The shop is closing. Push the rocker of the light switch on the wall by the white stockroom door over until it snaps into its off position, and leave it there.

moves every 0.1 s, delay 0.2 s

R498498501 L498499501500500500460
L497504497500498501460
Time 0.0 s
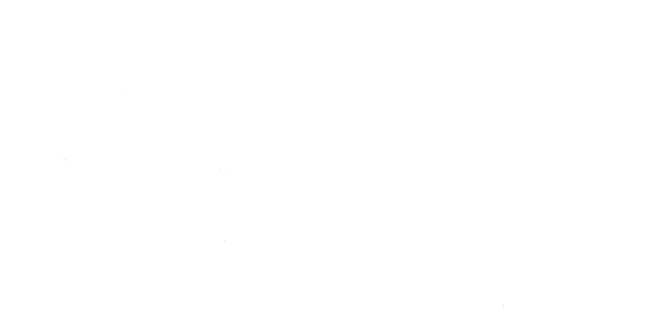C577 R496652227530507595593477472116e429695126 L518636349586507449449496414116e419650441

L496511490501494502460
R499499500 L497520481501490503500
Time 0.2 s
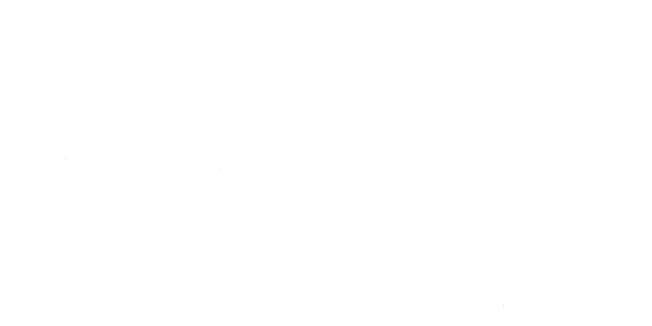C577 R496652227530507595593477472116e429695126 L518636349586507449449496414116e419650441

L498528474501487504500
L500534470501485505460
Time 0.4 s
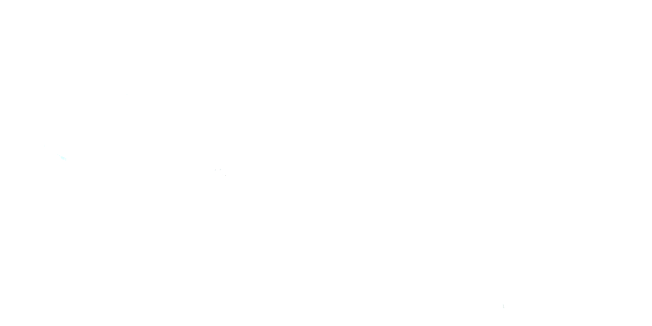C577 R496652227530507595593477472116e429695126 L517640346588509454454496411115e420648440

L503538469501485505460
L507541469501485505460
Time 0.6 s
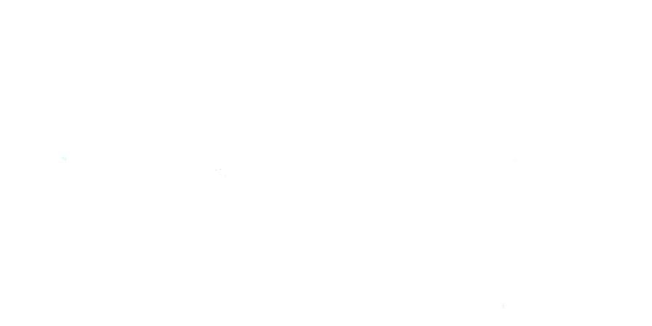C577 R496652227530507595593477472116e429695126 L517647340592513463464495407071e426644436

L511543470501484505460
L514542472501484505470
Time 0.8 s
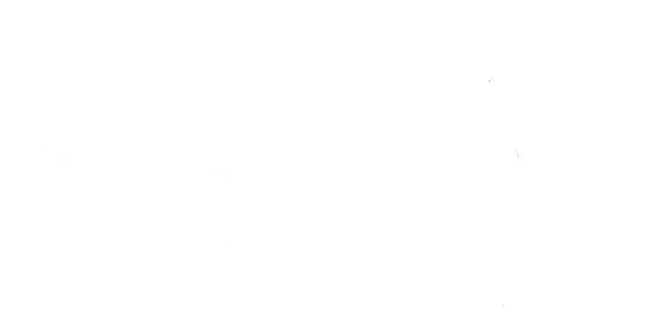C577 R496652227530507595593477472116e429695126 L519656333595517474475495403043e435637428

L516542474501484505500
L519542477502484506500
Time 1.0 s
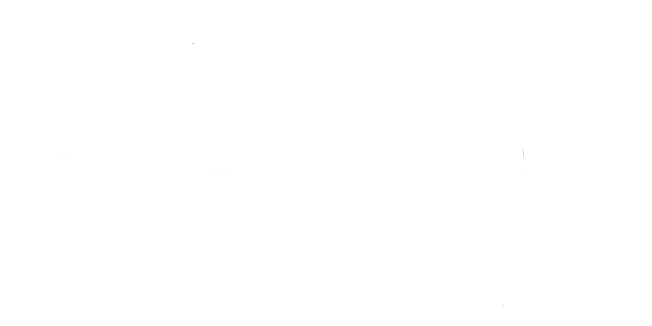C577 R496652227530507595593477472116e429695126 L522665326597520486486495401011e446631416

L523541480502484505500
L526537485501485505500
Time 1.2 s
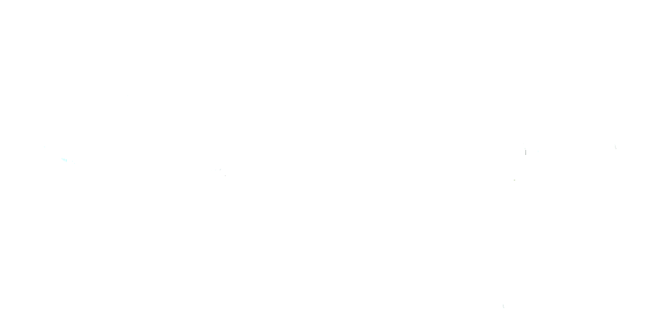C577 R496652226530507595593477472116e429695126 L526675321597524498499496400000e457628402

L528532491501486505500
L527523498501487504500
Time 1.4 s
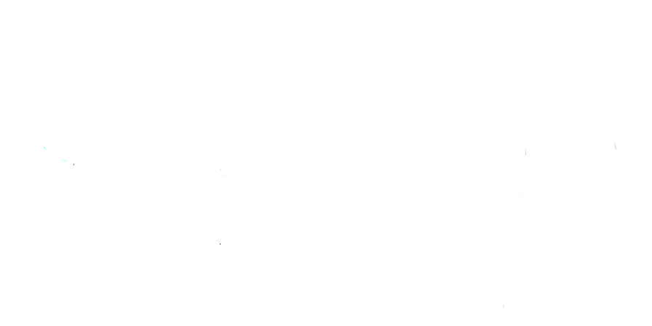C577 R496652226530507595593477472116e429695126 L531684316596528510511497401000e466629389

L524516504501490503500
L520510507500494503500
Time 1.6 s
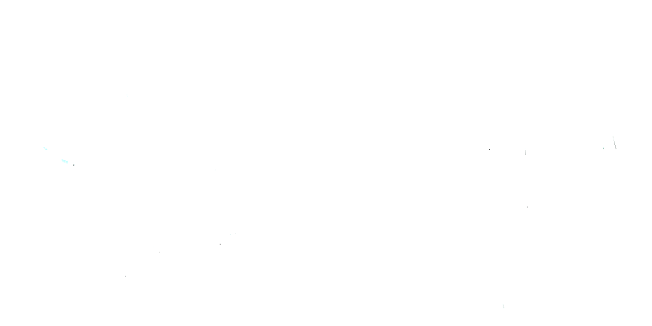C577 R497652226530507595593477472116e429695126 L538691314593531520521499402000e473633380

L517505508500497501500
L513501508500498500500
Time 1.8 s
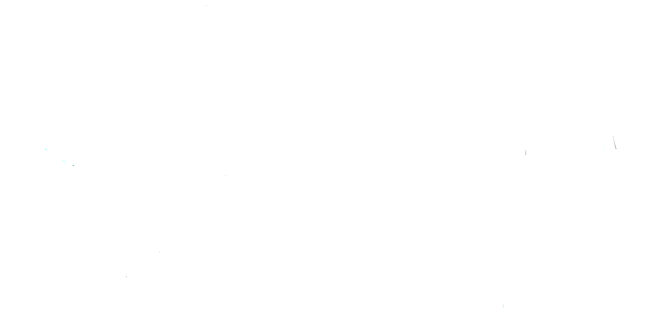C577 R497652226530507595593477472116e430695126 L544694315591533526528500404000e477636375

L510499506
L508498505
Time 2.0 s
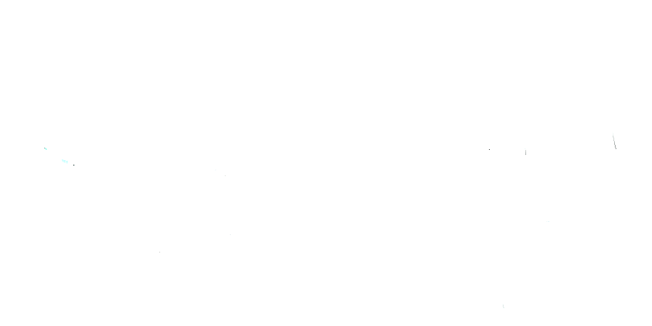C577 R496652227530507595593477472116e430695126 L547695316590534528530500405000e478638374

L507498506
L509498506
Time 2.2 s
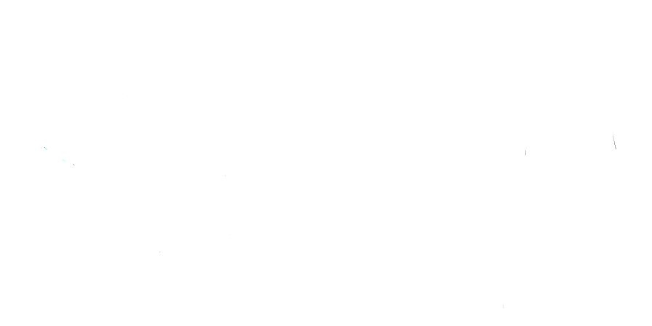C577 R496652227530507595593477472116e430695126 L549695317590534529531500405000e479638375

L508499506
L509499506
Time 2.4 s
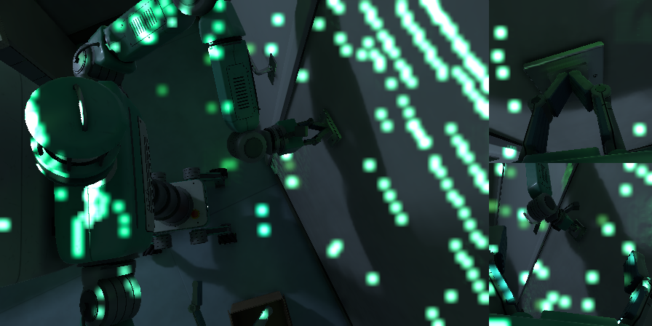C577 R496652226530507595593477472116e430695126 L551695318590534529530500405000e479639375

hold
hold
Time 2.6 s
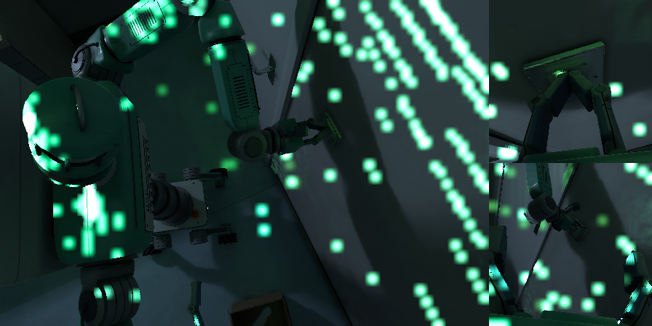C577 R495652226530507595593477472116e430695126 L551695318590534528530500405000e479639376

L497499500500500500540
L484498494500500500540
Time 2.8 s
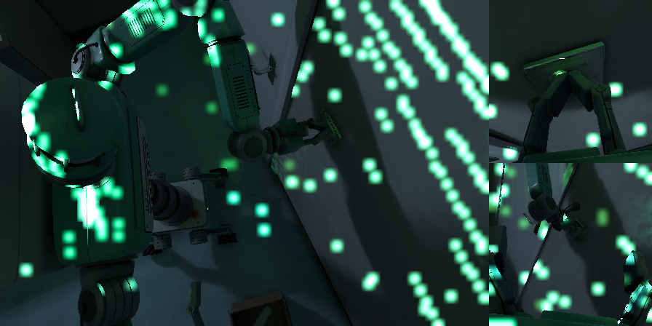C577 R495652226530507595593477472116e430695126 L551695318590534528530500405000e479639376

L468492489500500500540
L455484486500500500540
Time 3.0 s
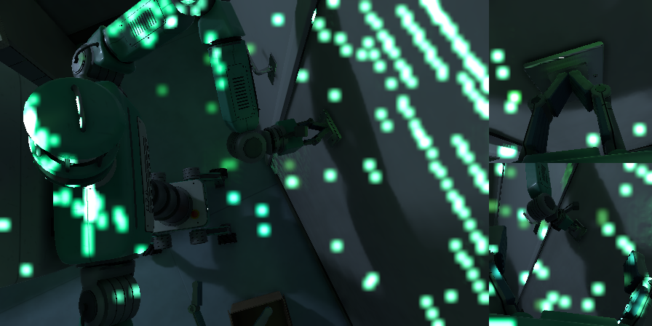C577 R497652226530507595593477472116e430694126 L550695317590534529531500405000e479639375

L452481486500500500540
L456482487500500500540
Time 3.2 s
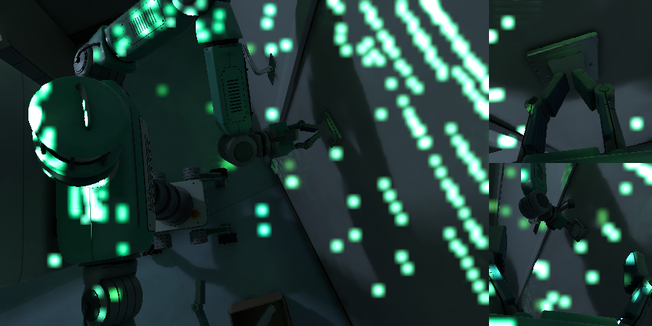C577 R497652227530507595593477472116e430695126 L543693315590534529530500405018e478637374

L466486490500500500540
L475490493500500500540
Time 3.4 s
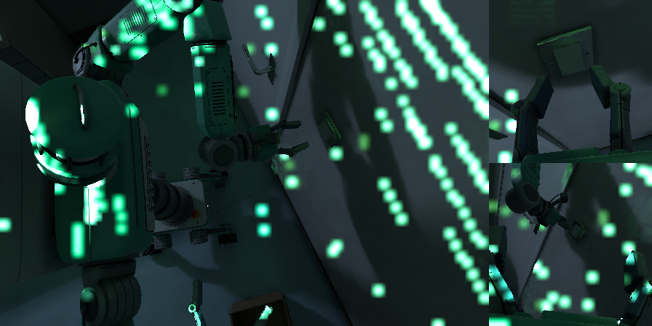C577 R496652227530507595593477472116e430695126 L532689312590534528530500405041e475633372

L486494497500500500540
L494497500500500500540
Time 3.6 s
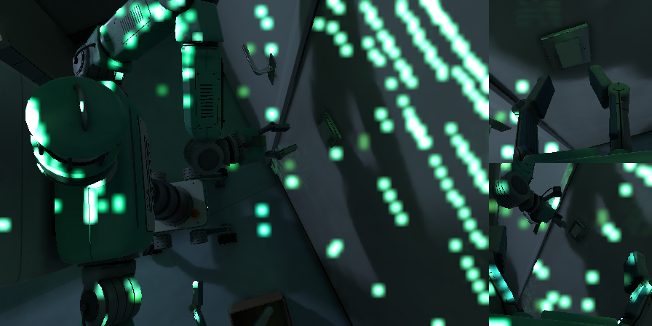C577 R496652226530507595593477472116e430695126 L526687309590534528530500405051e473630371

L499498502500500500536
hold
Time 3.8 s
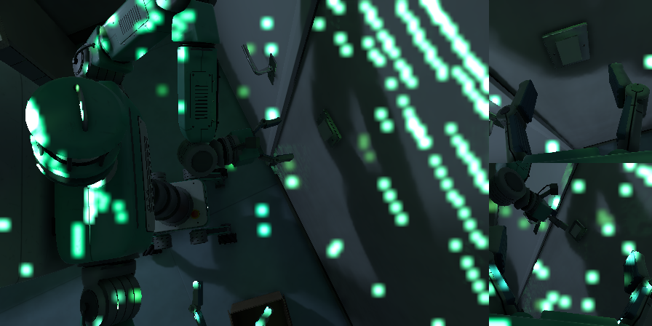C577 R496652226530507595593477472116e430695126 L524686309590534528530500405080e472629370

hold
L498499501
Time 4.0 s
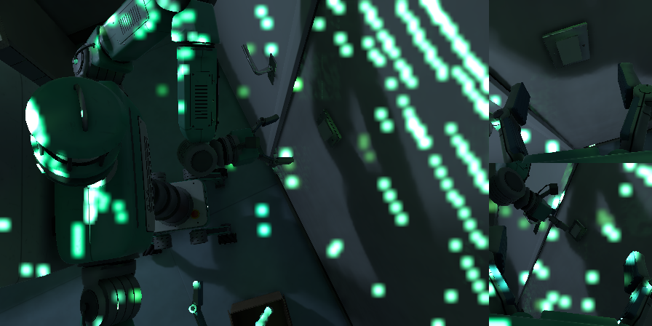C577 R496652226530507595593477472116e430695126 L524686309590534528530500405107e472629370

hold
hold
hold
